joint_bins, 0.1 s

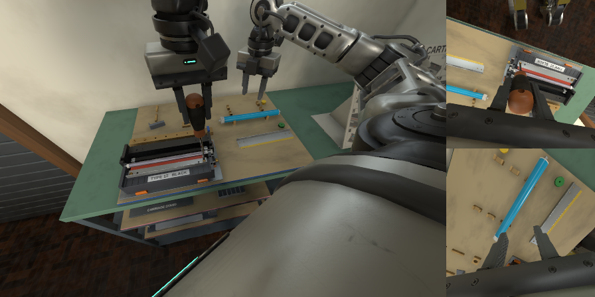R joints 68 74 -54 102 -93 106 -84, 402 -403 147, 0 0 -100, -94 -34 0, 45. L joints 129 -15 -105 76 -46 79 62, 325 -152 228, -1 1 -100, 34 94 1, 33. Torso joints 391. Base. Head -38 51. Camera 100 -46 418, 50 -38 -78, -61 -79 0

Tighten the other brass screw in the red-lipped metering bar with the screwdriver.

128 128 128 128 128 128 128 105 135 126 120 128 139 123 166 1 128 128 128 128 128 128
